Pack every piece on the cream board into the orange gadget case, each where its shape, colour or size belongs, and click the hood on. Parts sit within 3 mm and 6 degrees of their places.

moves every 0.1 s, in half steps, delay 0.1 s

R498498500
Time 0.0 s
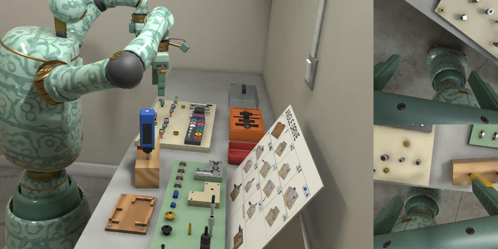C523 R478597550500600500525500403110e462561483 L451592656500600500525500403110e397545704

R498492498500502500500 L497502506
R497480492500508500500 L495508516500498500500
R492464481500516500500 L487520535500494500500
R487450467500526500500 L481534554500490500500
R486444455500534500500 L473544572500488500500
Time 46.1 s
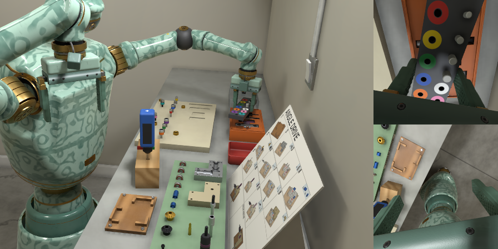C523 R440579446500600500418500442110e382556418 L560633605499600501596501474057e497570638

L519526510500464498500
L510526503500484498500
L502516502
L498508500
hold
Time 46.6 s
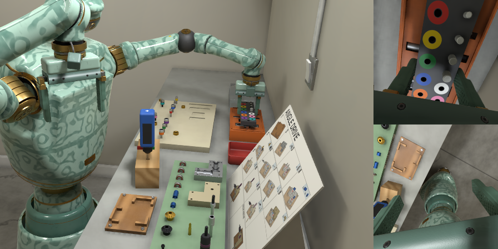C523 R440579446500600500418500442110e382556418 L563638606500600501600500491057e499572637

hold
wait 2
L498500502
L498504502498500500500
L498508502
L500508502
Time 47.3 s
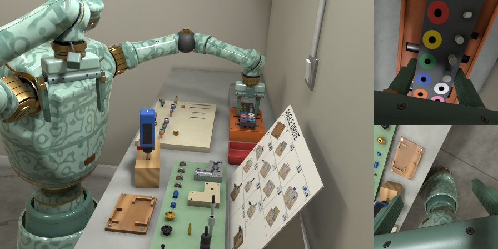C523 R440579446500600500418500442110e382556418 L563639606500600500600500491057e498573637

L500512500
L498516500
L498510500
L498504500
hold
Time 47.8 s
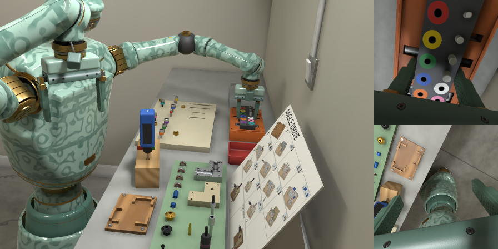C523 R440579446500600500418500442110e382556418 L563642606500600500600500490057e499574637

hold
hold
L500498502500500500510
L500498502500500500504
hold
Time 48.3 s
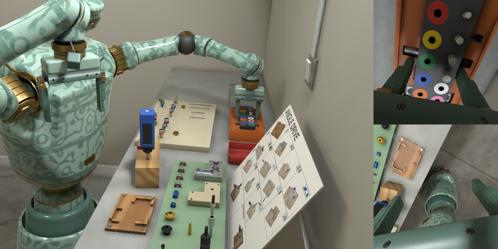C523 R440579446500600500418500442110e382556418 L563642606500600500600500490061e499574637

L498500500
L498492500
L498480500
L498460500500502500500
L494442497500506500500
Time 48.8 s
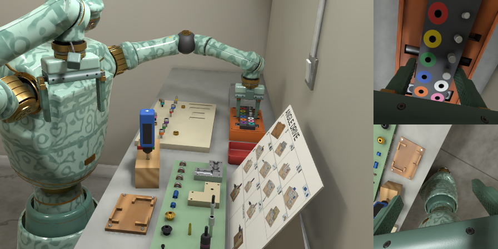C523 R440579446500600500418500442110e382556418 L563639606500600500599500490061e498573637

L481442492500518500500
L459460484500534500500
L440480478502552500500
L428492471502566500500
L421498467500574500468
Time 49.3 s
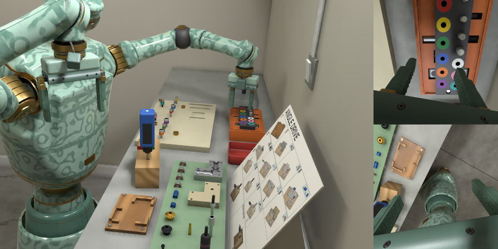C523 R440579446500600500418500442110e382556418 L552630601500600501590500456061e494570644

L417500466500576502500
L417502466502576502500
L417502464502576502500
L417502464502576502500e489500513
L417502466500576502500
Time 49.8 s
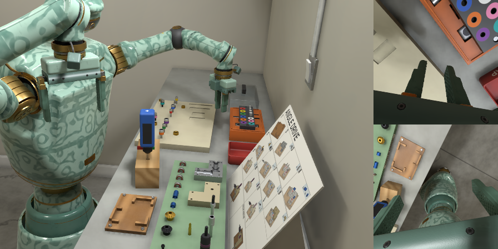C523 R440579446500600500418500442110e382556418 L531630592501600501542501409029e490572650

L417502466500576502500
L417502464502576502500
L417502464502576504500
L417500464502576504500
L419500466500574502500
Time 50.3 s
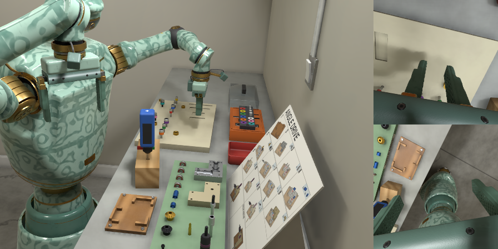C523 R440579446500600500418500442110e382556418 L510630582500600502476502403029e490572651

L421502467500572502500
L428508471500564502500
L444520477502552504500
L461526482500536502500
L479526490500518502500
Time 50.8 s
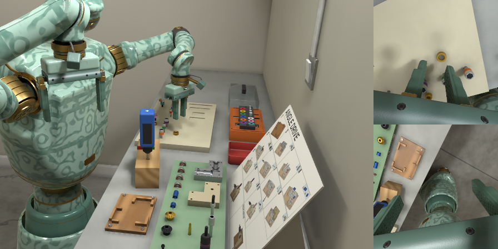C523 R440579446500600500418500442110e382556418 L494633575500600502431501428029e493573646

L490520497
L498512500500502500500
L500506500
hold
hold
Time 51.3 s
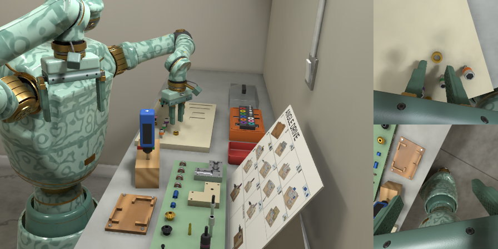C523 R440579446500600500418500442110e382556418 L493636574500600502429501430029e494574645

hold
L500510500498500502500
L498524498496500502500
L498538498
L500546498
L500540500
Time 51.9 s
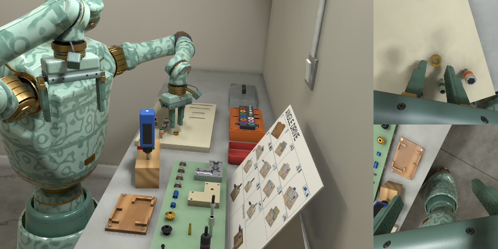C523 R440579446500600500418500442110e382556418 L493642574499600500429499430029e495578645

L498526500
L498512502
L500506500
L500502500
hold
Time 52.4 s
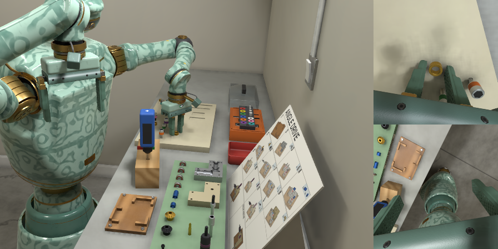C523 R440579446500600500418500442110e382556418 L493648574499600500429500430029e495581645

L500498500500500500471
hold
hold
hold
L498500502
hold
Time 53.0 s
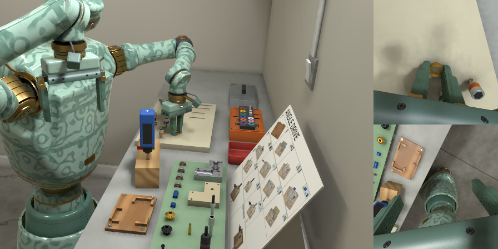C523 R440579446500600500418500442110e382556418 L493648574499600500429500430019e495581645

hold
hold
L500486500
L500468500
L498444502
L500430504
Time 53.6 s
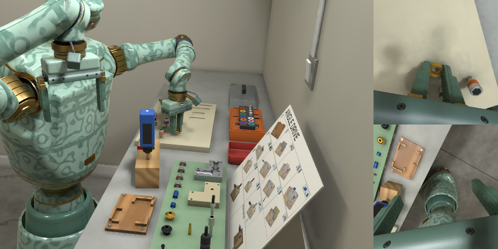C523 R440579446500600500418500442110e382556418 L493643574499600500429499430019e494578646

L515432509500506500500
L537444517500514500500
L562466526502520500500
L579484533502526500500
L593496539500532500500
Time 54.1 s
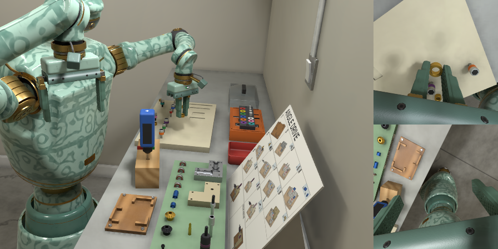C523 R440579446500600500418500442110e382556418 L503630578499600500422499438019e491575650

L603496541500534498500
L604496544500536498500
L604496544500536496500e505502494
L604496544500536496500e509502489
L606496544500536496500
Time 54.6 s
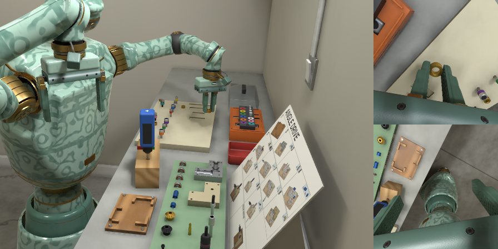C523 R440579446500600500418500442110e382556418 L529629590499600500406499465019e491577650

L606498544500534498500
L606498544500534496500
L603496541500534496500
L595498539500532496500
L579508533500528496500
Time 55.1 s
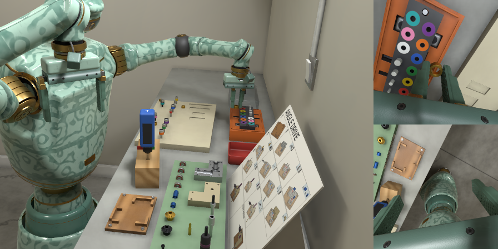C523 R440579446500600500418500442110e382556418 L553628600499600500400499493019e496579643

L562520528502522496500
L539526516502512496500
L518526506500506498500
L506518501500502498500
L502510502
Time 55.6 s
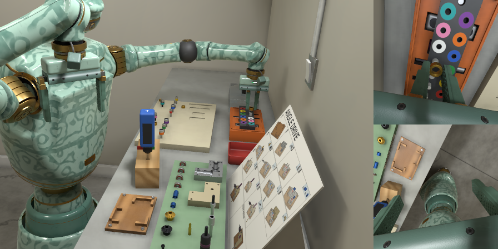C523 R440579446500600500418500442110e382556418 L567634606500600500400500510019e501583635

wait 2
L498498500
hold
L498500500
L498504500
L496506500502500502500
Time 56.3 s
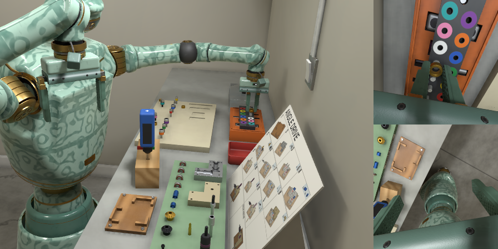C523 R440579446500600500418500442110e382556418 L567635606500600500400500509019e501583636

L498508500
L498510500
L498514500
L498514500
L500512500
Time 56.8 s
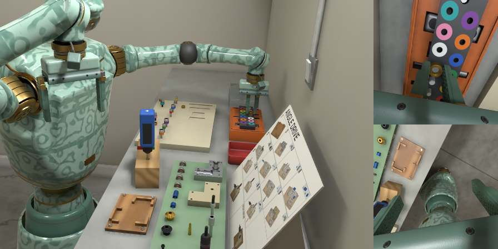C523 R440579446500600500418500442110e382556418 L567638606499600501400499509019e501585635

L500506500
hold
hold
L498500500500500500510
L498500500500500500505
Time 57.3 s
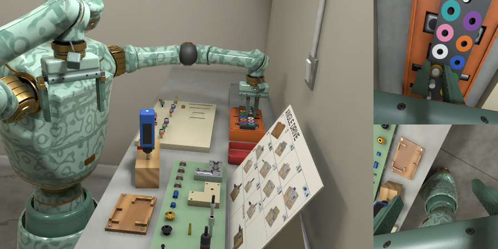C523 R440579446500600500418500442110e382556418 L567639606499600501400499509029e501585635

hold
hold
L500492502
L500480502
L491464505
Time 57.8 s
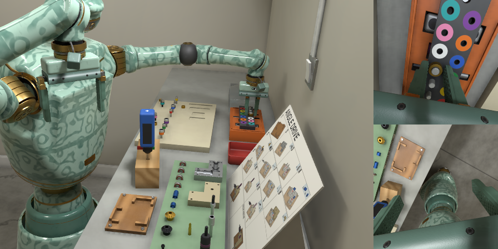C523 R440579446500600500418500442110e382556418 L567638606499600501400499509024e501585635

L477452512
L455458526
L436478536
L419494547
L409502552
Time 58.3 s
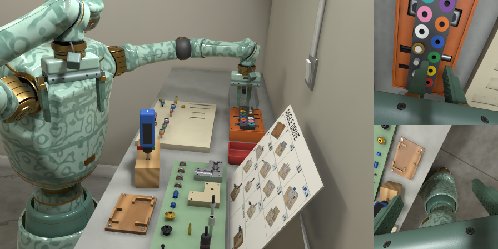C523 R440579446500600500418500442110e382556418 L554630613500600501400500509024e492582649

L401502555
L398502557
L398502557
L401502555
L401502555
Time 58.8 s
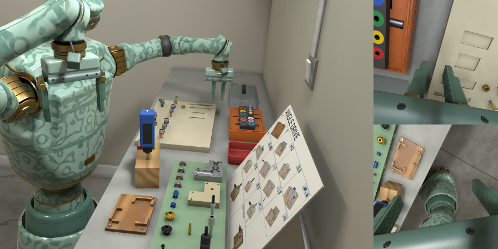C523 R440579446500600500418500442110e382556418 L529630627500600501400500509024e471585669

L401502555
L401502555e402524543
L405500554e403528533
L418508545e414526522
L432518536e424520515
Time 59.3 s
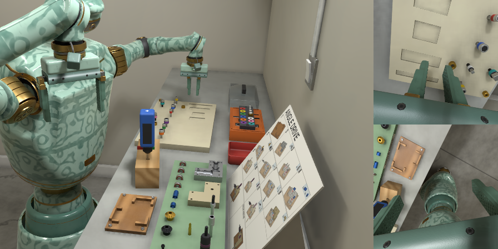C523 R440579446500600500418500442110e382556418 L507630639500600501400500509024e450590677

L453526526
L475528514
L491522505
L498514502
hold
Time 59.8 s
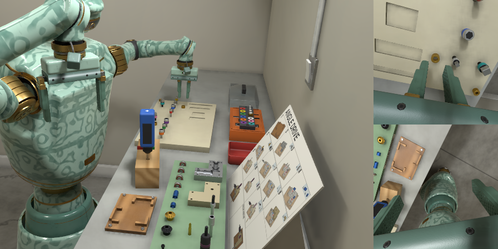C523 R440579446500600500418500442110e382556418 L498636643499600501400499509024e438594679

hold
hold
L500510500
L500524502500500498500
L500538502
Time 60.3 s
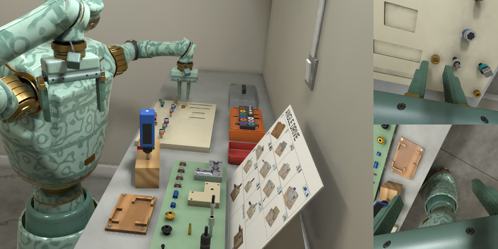C523 R440579446500600500418500442110e382556418 L498639643499600501400499509024e437594679

L500544502e496516500
L500538500e496516500
L500526500e496510502
L498512500e498504500
L498504500e496504498
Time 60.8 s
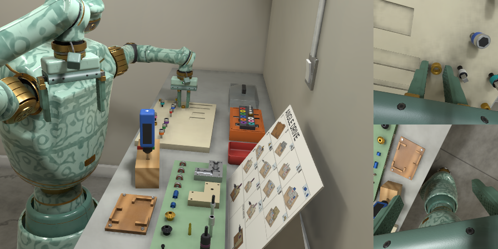C523 R440579446500600500418500442110e382556418 L498647644500600501400499509024e436597679

hold
hold
L500500500
L500500500500500500476
hold
hold
